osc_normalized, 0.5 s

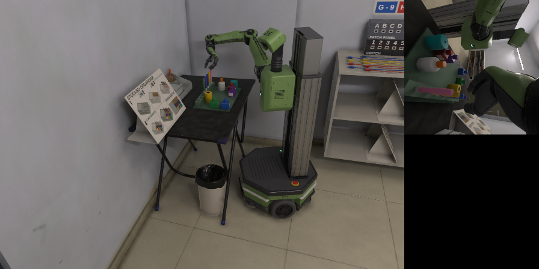R 429 -341 880, 53 55 -64, -66 74 9, 29, tips 15 25 125, 24 69 126, 6 69 125, -10 40 66. Base. Camera 484 1720 1628, 1 -85 -53, -100 3 -6

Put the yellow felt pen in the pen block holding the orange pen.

[-0.017, 0.006, -0.038, 0.006, 0.000, 0.028, 0.41, 0.000, 0.000, 0.000, 0.000, 0.000, 0.000, 0.000, 0.000, 0.000, 0.000, 0.000, 0.000, 0.000, 0.000, 0.000]
